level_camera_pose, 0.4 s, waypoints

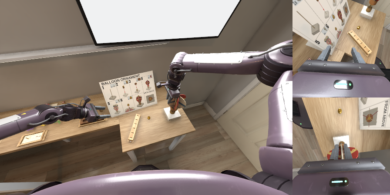R 152 511 415, -2 100 2, -23 -3 97, 17. L -268 556 344, 57 69 44, 61 0 -79, 68. Base. Camera 733, 0 76 65, 100 0 0
R538628354498600502477497597017 L433639336557569544561500421068 B500500500

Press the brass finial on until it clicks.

R521640348485597519529486595048
